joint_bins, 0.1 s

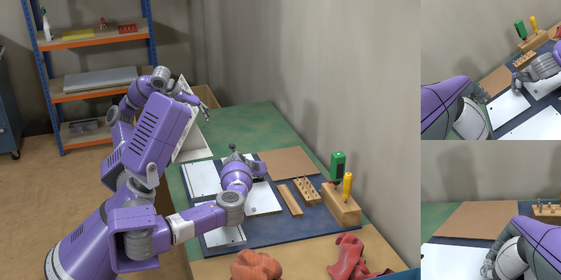R joints 121 -13 -90 65 -132 55 -70, 583 305 882, 2 63 -77, 99 -9 -5, 3, tips 16 34 124, 16 58 125, 7 45 63, -10 43 56. L joints 71 102 17 116 108 -98 29, 352 369 1134, 0 0 -100, -100 0 0, 96, tips 15 12 123, 21 -106 124, 4 -106 125, -13 -107 122. Torso joints 288. Base. Camera 125 -1322 1999, 15 86 -49, 98 -21 -6

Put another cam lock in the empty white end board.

129 128 128 128 129 129 128 0 128 128 128 128 128 128 128 128 128 128 128 128 128 128 128 128 128 128 128 255 128 128 128 128 128 128 128 128 128 128 128 128 128 128 128 128
